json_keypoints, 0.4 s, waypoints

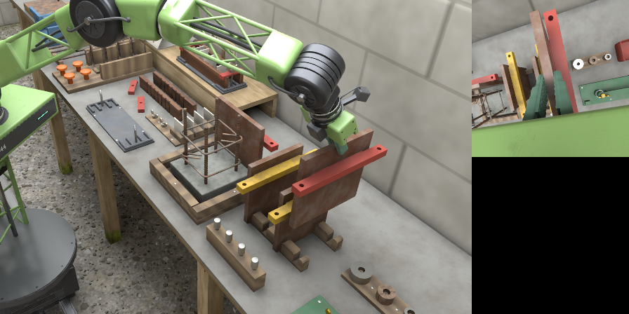R 1161 -98 339, 29 39 -87, 80 -60 0, 14. Base. Camera 1168 -975 950, -21 77 -61, 95 30 5
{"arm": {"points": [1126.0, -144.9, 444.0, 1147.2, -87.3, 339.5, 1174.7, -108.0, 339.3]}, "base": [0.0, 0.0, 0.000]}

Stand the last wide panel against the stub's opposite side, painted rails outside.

{"arm": {"points": [1097.3, -136.6, 538.3, 1129.8, -85.4, 434.3, 1144.6, -98.8, 434.3]}, "base": [0.1, 0.0, 0.000]}
